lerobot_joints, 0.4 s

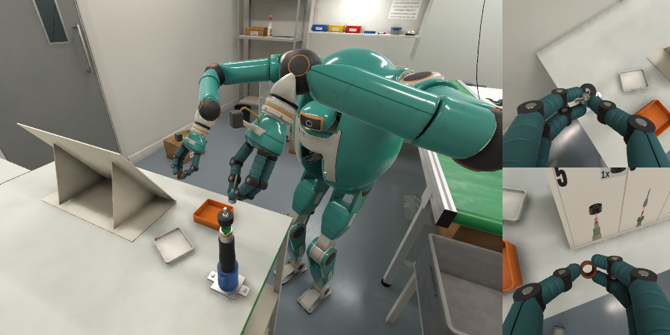R joints 73 63 -70 110 49 -66 148, 558 -196 89, 55 5 -84, 23 -97 9, 12, tips 0 -15 145, 12 14 147, -12 14 147. L joints 87 63 -53 105 -113 86 -40, 583 198 276, 55 -1 -84, -13 -99 -7, 3, tips 0 11 145, 12 -12 146, -12 -7 146. Torso joints 472. Base. Camera 772 503 551, -50 -68 -53, -82 58 2
{"right_j1.pos": 73.2, "right_j2.pos": 62.5, "right_j3.pos": -69.7, "right_j4.pos": 110.0, "right_j5.pos": 48.9, "right_j6.pos": -65.6, "right_j7.pos": 147.8, "right_grip.pos": 9, "right_thumb_x.pos": 0.0, "right_thumb_y.pos": -14.8, "right_thumb_z.pos": 145.4, "right_index_x.pos": 11.5, "right_index_y.pos": 14.4, "right_index_z.pos": 146.7, "right_middle_x.pos": -11.5, "right_middle_y.pos": 14.0, "right_middle_z.pos": 146.8, "left_j1.pos": 86.7, "left_j2.pos": 62.8, "left_j3.pos": -53.4, "left_j4.pos": 104.6, "left_j5.pos": -112.9, "left_j6.pos": 85.9, "left_j7.pos": -39.8, "left_grip.pos": 2, "left_thumb_x.pos": 0.0, "left_thumb_y.pos": 10.6, "left_thumb_z.pos": 145.0, "left_index_x.pos": 11.5, "left_index_y.pos": -12.4, "left_index_z.pos": 146.5, "left_middle_x.pos": -11.5, "left_middle_y.pos": -6.8, "left_middle_z.pos": 145.7, "t1.pos": 471.8, "forward.pos": 0.0, "left.pos": 0.0, "turn_left.pos": 0.0}

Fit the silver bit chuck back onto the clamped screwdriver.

{"right_j1.pos": 73.2, "right_j2.pos": 62.5, "right_j3.pos": -69.7, "right_j4.pos": 110.0, "right_j5.pos": 48.9, "right_j6.pos": -65.7, "right_j7.pos": 147.8, "right_grip.pos": 0, "right_thumb_x.pos": 0.0, "right_thumb_y.pos": -9.3, "right_thumb_z.pos": 143.5, "right_index_x.pos": 11.5, "right_index_y.pos": 10.5, "right_index_z.pos": 145.0, "right_middle_x.pos": -11.5, "right_middle_y.pos": 8.2, "right_middle_z.pos": 144.8, "left_j1.pos": 86.0, "left_j2.pos": 62.1, "left_j3.pos": -52.8, "left_j4.pos": 102.0, "left_j5.pos": -112.0, "left_j6.pos": 83.9, "left_j7.pos": -40.9, "left_grip.pos": 0, "left_thumb_x.pos": 0.0, "left_thumb_y.pos": 1.9, "left_thumb_z.pos": 140.9, "left_index_x.pos": 11.5, "left_index_y.pos": -2.5, "left_index_z.pos": 142.5, "left_middle_x.pos": -11.5, "left_middle_y.pos": -3.0, "left_middle_z.pos": 144.0, "t1.pos": 471.8, "forward.pos": -0.1, "left.pos": 0.1, "turn_left.pos": 0.0}
